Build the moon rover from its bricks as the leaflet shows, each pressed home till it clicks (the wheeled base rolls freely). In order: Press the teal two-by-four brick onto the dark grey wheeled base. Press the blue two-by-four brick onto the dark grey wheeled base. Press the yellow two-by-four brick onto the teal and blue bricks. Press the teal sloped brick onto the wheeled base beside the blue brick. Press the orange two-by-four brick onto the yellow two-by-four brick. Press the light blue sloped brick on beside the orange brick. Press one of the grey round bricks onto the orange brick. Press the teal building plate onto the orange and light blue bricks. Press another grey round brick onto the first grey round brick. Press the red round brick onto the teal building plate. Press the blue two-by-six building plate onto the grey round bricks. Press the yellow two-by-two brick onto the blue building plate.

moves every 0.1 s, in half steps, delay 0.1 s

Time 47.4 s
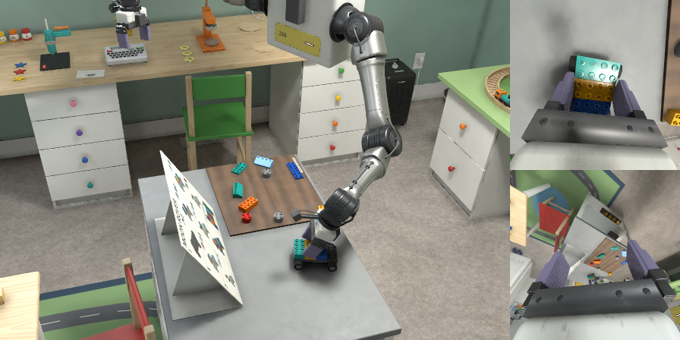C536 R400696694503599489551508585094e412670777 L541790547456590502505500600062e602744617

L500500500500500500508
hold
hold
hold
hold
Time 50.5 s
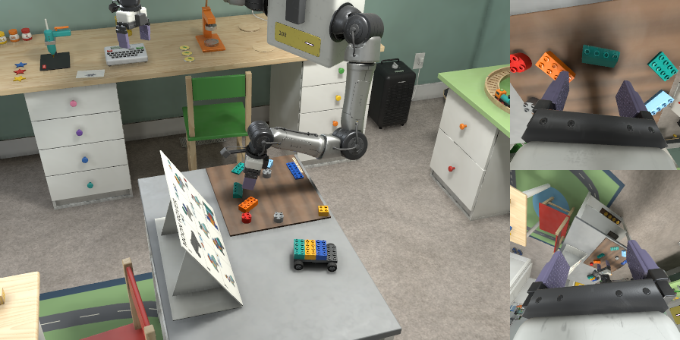C536 R400696694503599489551508585094e412670777 L496787623479598501502500600077e581763646

hold
hold
L500502500
hold
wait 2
L491510502
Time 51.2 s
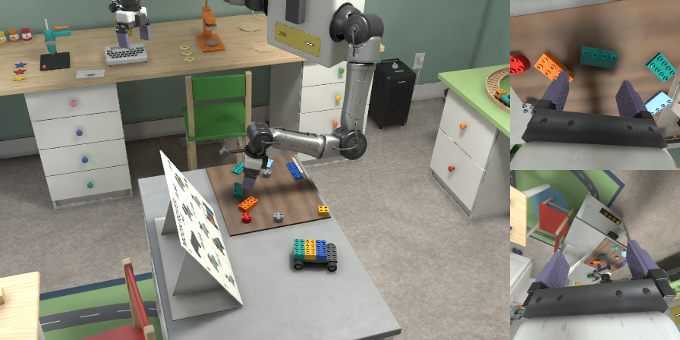C536 R400696694503599489551508585094e412670777 L496787623479598501502500600077e581763646

L483524504500498500500
L474542504
L471550503
L479544503
L490530501
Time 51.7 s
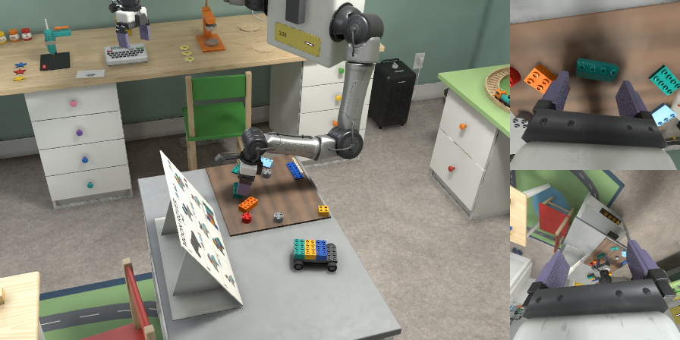C536 R400696694503599489551508585094e412670777 L490796624479598501501500600077e577763648

L499514498
L500504500
L500500500
L500500500500500500460
L500500500500500500460
L500500500500500500460
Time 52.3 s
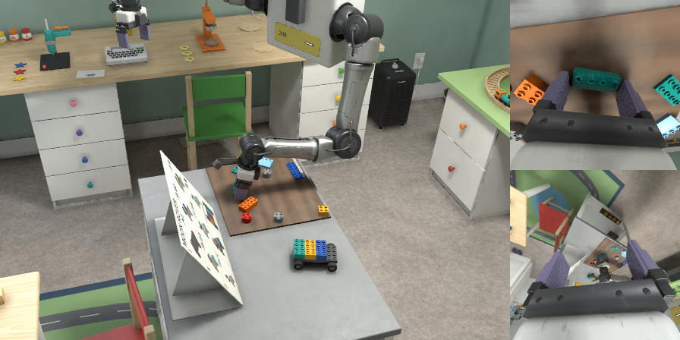C536 R400696694503599489551508585094e412670777 L490799624479598501501500600076e577763648

L500500500500500500460
L500500500500500500460
L500500500500500500490
L500500500500500500490
L500500500500500500490
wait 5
L500488500
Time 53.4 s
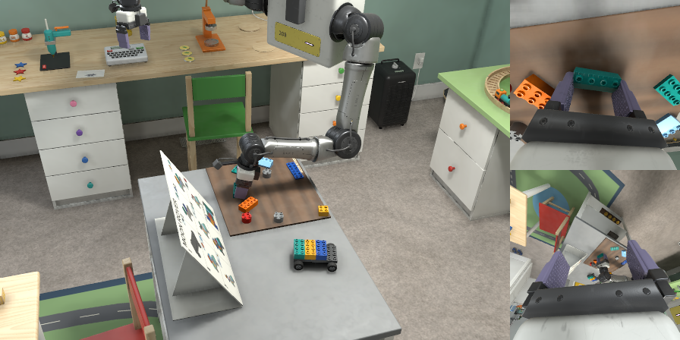C536 R400696694503599489551508585094e412670777 L490799624479598501501500600062e577763648

L500474500
L503460497
L508454491
L525456474
L540464455
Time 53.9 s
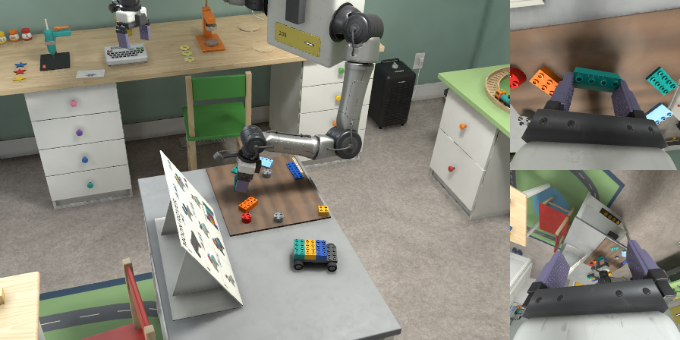C536 R399696694503599489551508585094e412670777 L493788620479598500501500600062e578762645

L559476437
L568486426e551490470
L570492422500502500500
L570492422
L572492421
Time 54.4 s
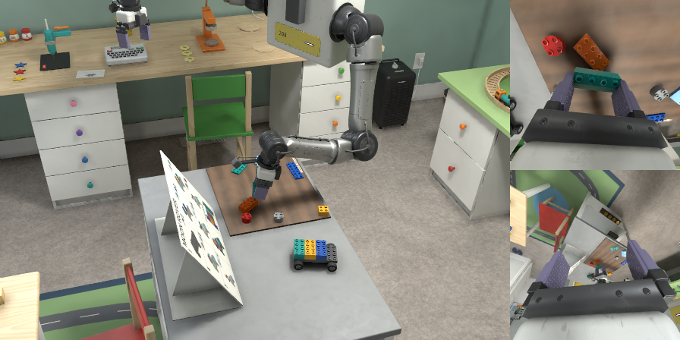C536 R400696694503599489551508585094e412670777 L510784602479598501502500600062e591759636

L572494421
L570494422
L573494422500502500500
L573494422e542476475
L572492421e535476476
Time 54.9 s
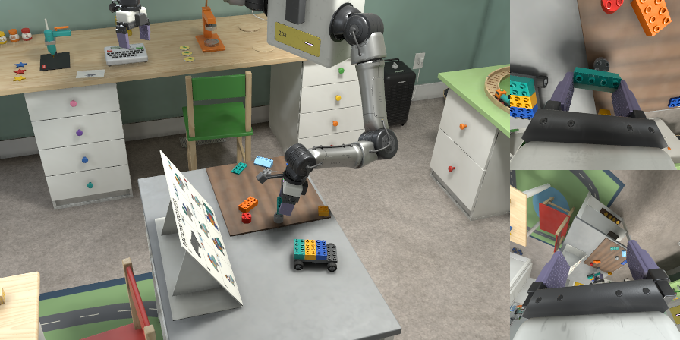C536 R400696694503599489551508585094e412670777 L530783581479598501503500600062e604752628

L569492423
L570492422499502498500
L572494421
L572494421
L571498423
